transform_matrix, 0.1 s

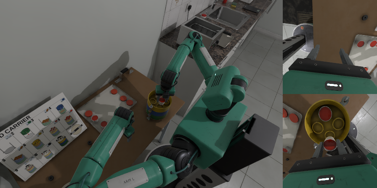R 345 -71 201, 0 0 -100, -74 -67 0, 45. L 366 260 178, 0 0 -100, 100 -5 0, 71. Base. Camera 93 538 1034, 36 -52 -78, -76 -65 8
right matrix: 0.674 -0.739 -0.002 0.345 -0.739 -0.674 0.003 -0.071 -0.003 0.000 -1.000 0.201; gripper: 0.045
left matrix: 0.052 0.999 0.003 0.366 0.999 -0.052 -0.001 0.260 -0.001 0.003 -1.000 0.178; gripper: 0.071
base: 0.000 0.000 0.000

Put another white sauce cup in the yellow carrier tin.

right matrix: 0.674 -0.739 -0.001 0.345 -0.739 -0.674 0.004 -0.071 -0.003 -0.002 -1.000 0.199; gripper: 0.042
left matrix: 0.052 0.999 0.004 0.365 0.999 -0.052 0.000 0.260 0.000 0.004 -1.000 0.178
